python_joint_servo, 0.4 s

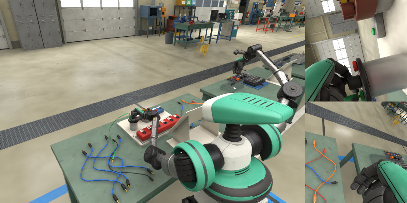R joints -4 127 34 68 106 -81 21, 516 -496 462, 1 0 -100, 92 -39 1, 27, tips 15 26 124, 21 68 126, 4 68 125, -12 69 122, -28 71 109. L joints 62 7 -39 61 -30 -68 0, 749 216 115, 29 84 -46, -96 28 -10, 0, tips 11 -35 107, 19 -55 108, 7 -45 63, -10 -43 56, -22 -41 51. Torso joints 206. Base. Camera -367 608 917, 78 -40 -48, -44 -90 4
right.servo_j([-0.069, 2.209, 0.599, 1.182, 1.849, -1.419, 0.367])
right.gripper.move(0.027)
right.move_thumb(0.015, 0.026, 0.124)
right.move_index(0.021, 0.068, 0.126)
right.move_middle(0.004, 0.068, 0.125)
right.move_ring(-0.012, 0.069, 0.122)
right.move_little(-0.028, 0.071, 0.109)
left.servo_j([1.087, 0.119, -0.680, 1.070, -0.531, -1.192, 0.006])
left.gripper.move(0.000)
left.move_thumb(0.011, -0.035, 0.107)
left.move_index(0.019, -0.055, 0.108)
left.move_middle(0.007, -0.045, 0.063)
left.move_ring(-0.010, -0.043, 0.056)
left.move_little(-0.022, -0.041, 0.051)
torso.move(0.206)
base.move(0.000, 0.000, 0.000)

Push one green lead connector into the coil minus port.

right.servo_j([-0.078, 2.218, 0.602, 1.173, 1.854, -1.418, 0.366])
right.gripper.move(0.028)
right.move_ring(-0.012, 0.070, 0.122)
right.move_little(-0.027, 0.071, 0.109)
left.servo_j([1.061, 0.146, -0.679, 1.094, -0.506, -1.155, -0.010])
left.move_thumb(0.019, -0.051, 0.098)
left.move_index(0.021, -0.040, 0.099)
left.move_middle(0.007, -0.045, 0.062)
left.move_ring(-0.010, -0.043, 0.055)
